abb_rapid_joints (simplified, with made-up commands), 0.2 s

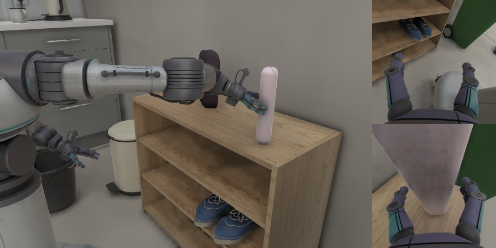R joints 84 86 84 83 25 94 15, 242 -614 733, -21 -90 -37, -97 23 0, 79, tips 0 -46 96, 8 45 97, -8 45 97. L joints 74 10 42 79 50 -29 -60, 270 -71 513, -10 -90 -42, -98 2 18, 83, tips 0 50 96, 8 -49 97, -8 -49 97. Torso joints 68. Camera -496 -503 978, 91 13 -38, 13 -99 -2
T_ROB_R: MoveAbsJ [83.7,85.8,84.3,82.8,24.6,94.5,15.0], v10, fine, tool0;
T_ROB_R: g_MoveTo 79.1;
T_ROB_R: Set_thumb [0.0,-45.7,96.2];
T_ROB_R: Set_index [7.6,44.7,96.7];
T_ROB_R: Set_middle [-7.6,44.7,96.7];
T_ROB_L: MoveAbsJ [73.7,10.2,41.5,78.8,50.4,-29.4,-60.1], v10, fine, tool0;
T_ROB_L: g_MoveTo 83.2;
T_ROB_L: Set_thumb [0.0,50.0,96.0];
T_ROB_L: Set_index [7.6,-49.4,96.7];
T_ROB_L: Set_middle [-7.6,-49.4,96.7];
Set_torso [68.2];

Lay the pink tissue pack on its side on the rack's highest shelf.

T_ROB_R: MoveAbsJ [83.6,85.8,84.0,82.1,24.6,93.7,15.0], v20, fine, tool0;
T_ROB_R: g_MoveTo 78.9;
T_ROB_R: Set_thumb [0.0,-45.6,96.3];
T_ROB_R: Set_index [7.6,45.3,96.5];
T_ROB_R: Set_middle [-7.6,45.3,96.5];
